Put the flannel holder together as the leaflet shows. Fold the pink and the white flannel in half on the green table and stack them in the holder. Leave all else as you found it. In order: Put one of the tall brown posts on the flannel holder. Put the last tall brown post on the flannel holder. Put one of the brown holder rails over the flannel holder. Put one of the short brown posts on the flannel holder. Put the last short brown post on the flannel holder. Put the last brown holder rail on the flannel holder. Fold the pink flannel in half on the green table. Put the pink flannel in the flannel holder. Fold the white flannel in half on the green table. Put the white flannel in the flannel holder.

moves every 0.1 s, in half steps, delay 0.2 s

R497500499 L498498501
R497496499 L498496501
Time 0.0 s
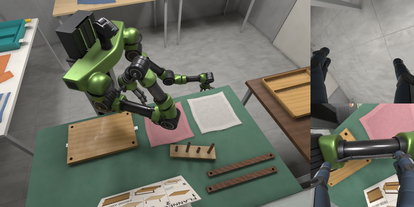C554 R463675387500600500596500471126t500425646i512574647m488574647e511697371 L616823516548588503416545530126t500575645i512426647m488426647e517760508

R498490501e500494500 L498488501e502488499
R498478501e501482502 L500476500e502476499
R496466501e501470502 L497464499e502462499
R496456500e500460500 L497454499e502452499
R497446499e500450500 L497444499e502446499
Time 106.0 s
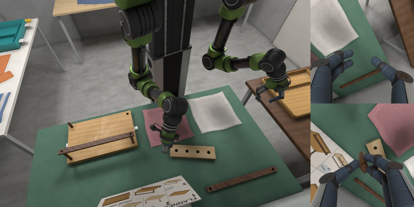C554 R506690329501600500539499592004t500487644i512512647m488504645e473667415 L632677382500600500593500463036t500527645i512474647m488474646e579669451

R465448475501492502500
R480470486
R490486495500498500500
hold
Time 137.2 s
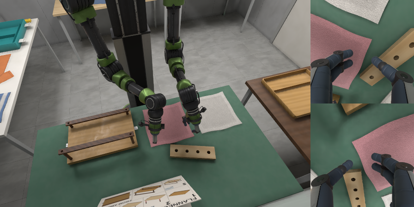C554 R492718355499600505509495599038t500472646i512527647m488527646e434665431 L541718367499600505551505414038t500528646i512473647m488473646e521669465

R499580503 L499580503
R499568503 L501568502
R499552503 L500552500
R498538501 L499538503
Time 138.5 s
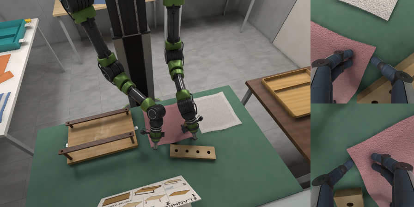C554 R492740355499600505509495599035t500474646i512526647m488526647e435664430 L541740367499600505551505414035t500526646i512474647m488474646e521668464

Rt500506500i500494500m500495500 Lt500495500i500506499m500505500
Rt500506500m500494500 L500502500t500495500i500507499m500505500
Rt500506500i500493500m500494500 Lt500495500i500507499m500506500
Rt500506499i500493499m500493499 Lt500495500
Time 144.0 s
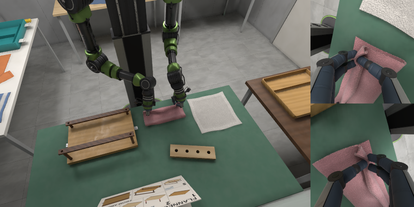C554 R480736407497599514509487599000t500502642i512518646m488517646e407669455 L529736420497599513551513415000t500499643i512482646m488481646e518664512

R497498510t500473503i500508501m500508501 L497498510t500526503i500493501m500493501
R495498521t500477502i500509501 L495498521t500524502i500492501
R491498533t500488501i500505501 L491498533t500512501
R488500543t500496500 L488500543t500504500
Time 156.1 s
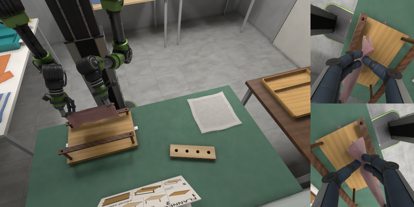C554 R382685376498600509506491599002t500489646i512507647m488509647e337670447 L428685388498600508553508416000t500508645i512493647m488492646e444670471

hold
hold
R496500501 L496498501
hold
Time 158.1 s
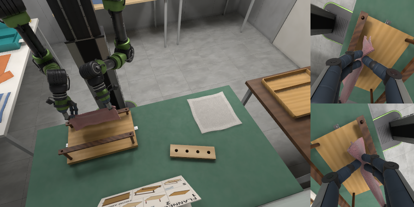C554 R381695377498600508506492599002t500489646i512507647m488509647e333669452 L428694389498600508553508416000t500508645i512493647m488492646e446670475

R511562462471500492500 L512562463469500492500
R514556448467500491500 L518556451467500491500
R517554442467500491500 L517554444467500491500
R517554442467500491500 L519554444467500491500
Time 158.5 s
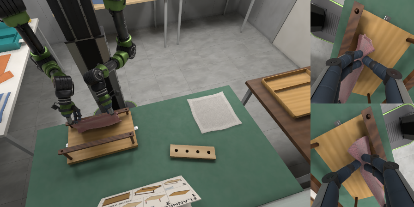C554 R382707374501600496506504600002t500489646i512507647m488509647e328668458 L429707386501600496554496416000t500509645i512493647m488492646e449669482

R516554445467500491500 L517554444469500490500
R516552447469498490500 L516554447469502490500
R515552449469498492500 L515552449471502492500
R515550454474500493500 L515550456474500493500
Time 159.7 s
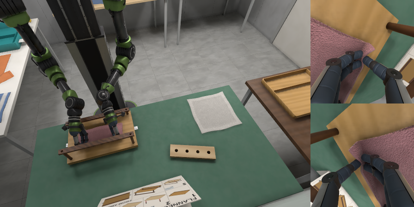C554 R388729350512589457509542590002t500489646i512507647m488509646e330669455 L435729362511589457551457426000t500509645i512494647m488492646e447669479

hold
Rm500487495 Li500513494m500509496
Rt500510495i500494496m500495497 Lt500493496i500505496m500502497
Rt500494498i500510499m500509499 Lt500509500i500490499m500490500
Rt500483500i500520500m500518500 Lt500519501i500480500m500482501
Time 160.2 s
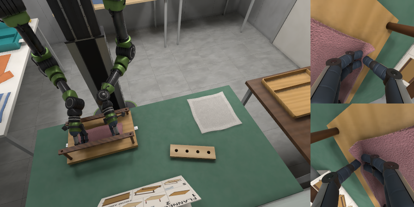C554 R388729350512589456508543590002t500489646i512507647m488509646e330669455 L435729362511589456551457426000t500509645i512494647m488492646e447669479

Rt500481500i500521500m500519500 Lt500522501i500478500m500481501
Rm500514501 Lm500487501
Rt500494500i500509500m500506500 Lt500506500i500490500
Ri500507500 Li500493501
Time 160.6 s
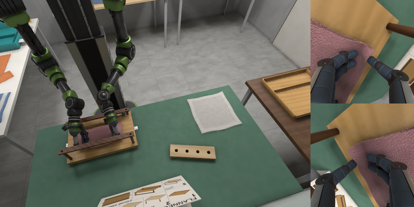C554 R388729350512589456508543590028t500477645i512520646m488522646e330669455 L435729362512589456551457426027t500523645i512480646m488478647e447669479

Ri500506501 Li500493501
Ri500506501 L499500503m500498500
R501498502i500506501 Li500493502
Ri500507502m500502501 L499498503
R501496502 L499496503i500494502
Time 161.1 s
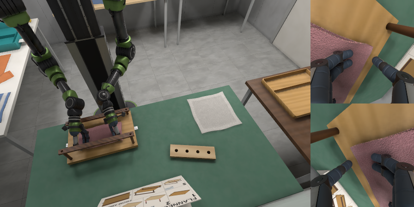C554 R388729350512589456508543590039t500470645i512526646m488527646e330669455 L435729362511589457551457426040t500529645i512473645m488472647e447669479

R501492502m500501501 L499494503
R500488504 L499490503m500501500
R496478512m500499500 L498478511m500501500
R495466521 L495466521
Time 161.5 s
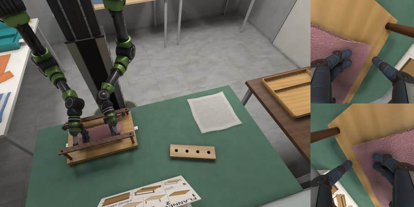C554 R388728350512589456508543590042t500471645i512530647m488529647e330669455 L435728362512589457551457426041t500529645i512471647m488471647e447669479

R494456528i500499500 L492456529i500500501
R492450531503502501500i500496499 L492450531502500499500i500503499
R490436531512502504500 L490436531511500502500i500504499
R490420536524502506500 L490422536524500506500i500504499
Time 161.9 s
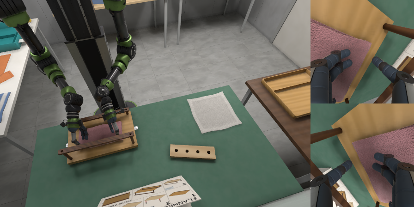C554 R388723353512589456508543590043t500471645i512532647m488528647e328668458 L434722365511589457551457426042t500529645i512468648m488472647e449669482

R488402541536500510500i500498500 L488402541536500510500
R487394545540498510500 L487394545541500512500
R490406542538498509500 L488404541538502511500
R492426535531498508500 L489426534531502508500
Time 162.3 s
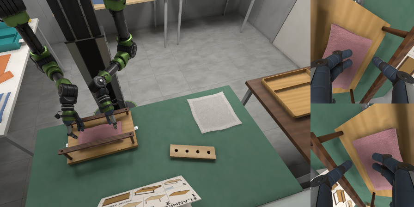C554 R386708359508595470508530595041t500471645i512528647m488528647e327668459 L433708372508595470553470421040t500529645i512472647m488472647e449669484

R496456523 L493456522
R498478511
hold
hold
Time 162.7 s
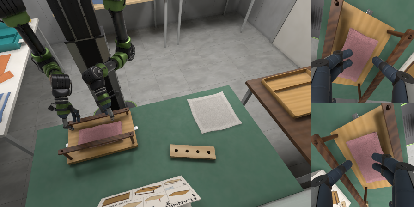C554 R384697365504599486506514599040t500471645i512528647m488528647e331669455 L431697377504599486553486416040t500529645i512472647m488472647e447670478

hold
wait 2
L502498499
hold
L503498501
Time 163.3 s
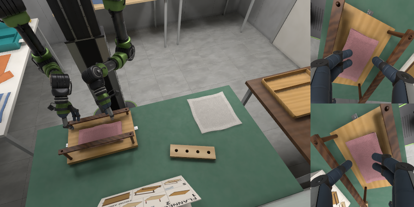C554 R384696365504599486506514599040t500471645i512528647m488528647e331669454 L431697377504599486553486416040t500529645i512472647m488472647e447670478

hold
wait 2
B500501500
B500504500
B499510500
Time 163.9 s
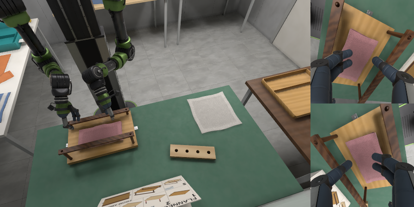C554 R384696365504599486506514599040t500471645i512528647m488528647e331669454 L432696377504599486553486416040t500529645i512472647m488472647e447670478

B498518500
B498525500
R508498505501500502500 B497531500
R505498502 B497538501
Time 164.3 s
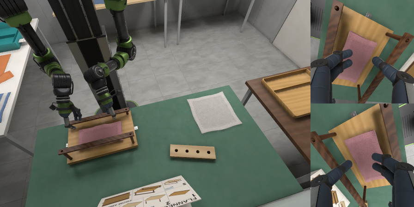C554 R387697366504599486506513599040t500471645i512528647m488528647e335669456 L435696378504599486553486416040t500529645i512472647m488472647e451670479

B496544501
B496549500
B495553500
B495558500
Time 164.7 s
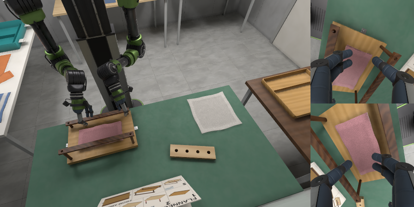C554 R404697372504599487506513599040t500471645i512528647m488528647e351669461 L451696384504599486553486417040t500529645i512472647m488472647e466670485

B494562501
B494564501
B494566500
B494568500
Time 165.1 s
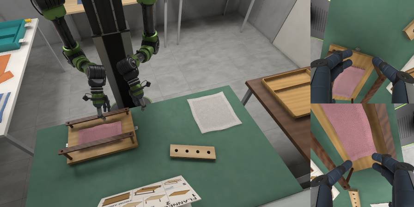C554 R428697380504599487506513599040t500471645i512528647m488528647e375669469 L475696393504599486553486417040t500529645i512472647m488472647e490670493

B494570501
B494570501
B494568500
B494566500
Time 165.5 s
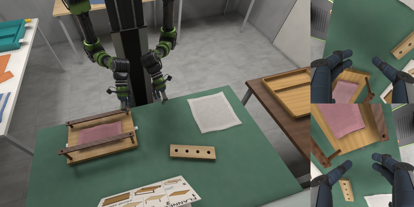C554 R457697391504599487506513599040t500471645i512528647m488528647e404669479 L504696403504599486554486417040t500529645i512472647m488472647e519670503

B494565501
B494562501
B495558500
B496554500
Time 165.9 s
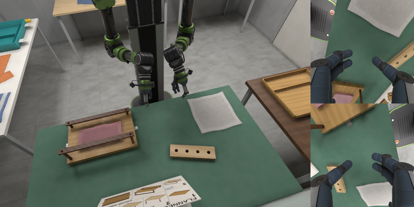C554 R485696401504599487506513599040t500471645i512528647m488528647e432669489 L533696413504599486554486417040t500529645i512472647m488472647e547670513

B496549500
B496543500
B496537500
B497531501
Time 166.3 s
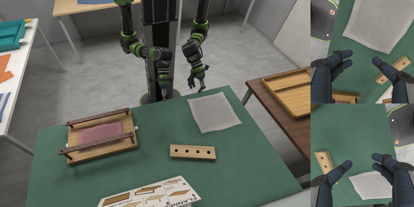C554 R509696409503599487505513599040t500471645i512528647m488528647e455669497 L556696421504599486554486417040t500529645i512472647m488472647e570670521

B498525501
R496500501 B499518500
B499511500
hold
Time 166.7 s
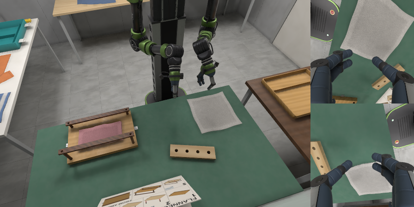C554 R522696414504599487505513599040t500471645i512528647m488528647e468669502 L570696426504599486554486417040t500529645i512472647m488472647e583670526

hold
R497500499i500499500m500499500 L497500499i500501500m500501500 B500500500
R515506488502500499500t500502500i500498500m500497500 L517506487502500499500t500498500i500502500m500502500
R538514471504500500500t500506499i500495499m500494499 L540516470504500500500t500494499i500506499m500505499
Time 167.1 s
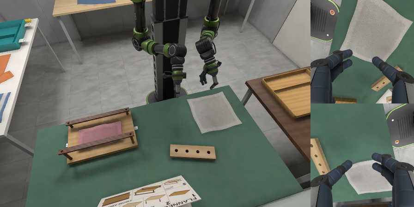C554 R525697415504599487505513599040t500471645i512528647m488528647e471669503 L572696427504599486554486417040t500529645i512472647m488472647e586670527

R568528447507502502500t500501500i500499500m500499500 L568528447508502503500t500498500i500502500m500502500
R586538429510502503500i500501500m500501500 L588538426510502503500t500501500i500499500m500499500
R602544414512502504500 L604546414512502504500
R608548406512502504500 L612548406512502504500i500498500
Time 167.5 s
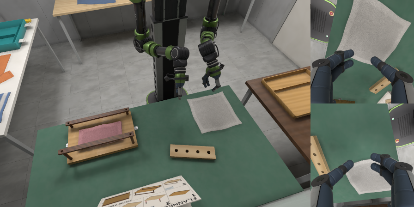C554 R530699410503599489506511599033t500474645i512525646m488524647e476670497 L577699422504599489554489416033t500526645i512476646m488475646e585670524

R611548404511502502500 L615548403512502504500
R612548406511502502500 L616548405511502502500
R608544412511502502500 L611546409511502502500
R597540418510502503500 L601542417509502501500
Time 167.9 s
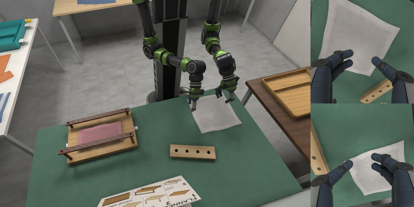C554 R548708394501600497507503600037t500472645i512527646m488526647e493667477 L596708406501600497553497415038t500528645i512473647m488473646e585669508

R576532435507502502500 L582532433507502502500
R555522454504502500500 L559522452504502500500
R529512476 L531512475
L512504491
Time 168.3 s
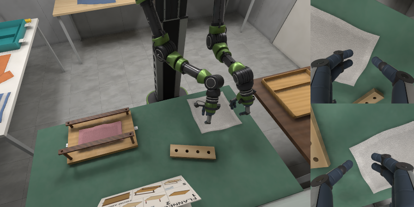C554 R566716379498600504508496600037t500472645i512527646m488526647e510656459 L614716391499600504552504414038t500528645i512473647m488473646e591663489

R500500500499500498500
hold
hold
hold
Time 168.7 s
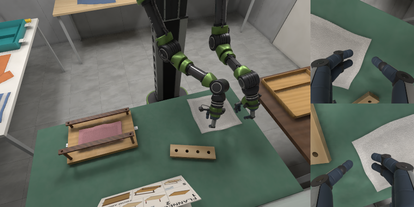C554 R570717376499600505509495600037t500472645i512527646m488526647e514653455 L619717387499600505551505414038t500528645i512473647m488473646e592661485

L498498501
L496496501
L494496502
hold
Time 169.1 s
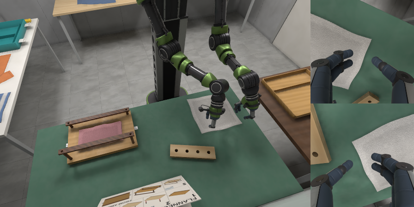C554 R570717375499600505509495600037t500472645i512527646m488526647e514653455 L619717387499600505551505414038t500528645i512473647m488473646e592661485

R498498501 L496498501
hold
hold
hold
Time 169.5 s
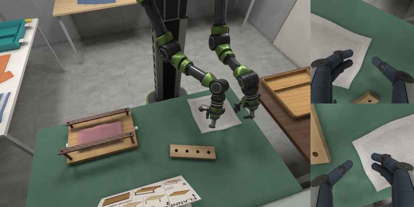C554 R570717375499600505509495600037t500472645i512527646m488526647e514653455 L618717387499600505551505414038t500528645i512473647m488473646e592661485

R499520503 L499520503
R497544503 L500544504
R497572503 L501572504
R499584503 L503586503
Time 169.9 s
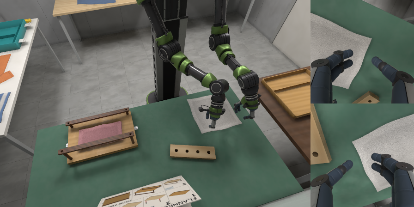C554 R570718375499600505509495600037t500472645i512527646m488526647e514652454 L618718387499600505551505414038t500528645i512473647m488473646e592661485

R499580503 L503582501500500500500
R499568503 L501568502
R498550501 L499550503
R497536503 L497536503
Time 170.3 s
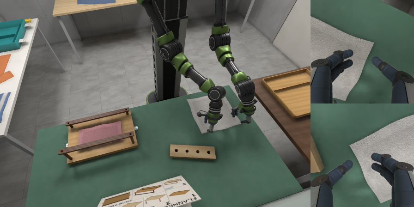C554 R570732375499600505509495600038t500472645i512527646m488526647e517650452 L619732387499600505551505414038t500528645i512473647m488473646e593661483

R499520503 L497520503
hold
hold
hold
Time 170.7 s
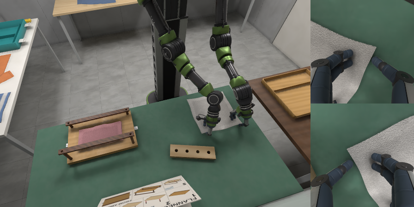C554 R570740375499600505509495600037t500472645i512527646m488526647e519647449 L619739387499600505551505414038t500528645i512473647m488473646e593660482

hold
Rt500504500i500495500m500495500 Lt500496500i500504500m500504500
hold
Rt500504500 Li500505500
Rt500504500i500495500m500494500 L500500500t500496500i500505500m500504500
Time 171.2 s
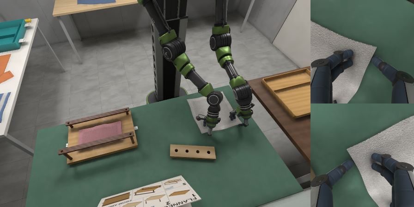C554 R570740375499600505508495600037t500472645i512527646m488526647e520646449 L619740388499600505551505414037t500528645i512474646m488474646e593660482

Rt500504501i500495500m500494500 Lt500496500i500505500m500505500
Rt500504501i500495500 Lt500496500i500505500
Rt500505500i500494499m500493499 Lt500496501i500506500m500505500
Rt500506500i500494500m500498499 Lt500496501i500506500m500506500
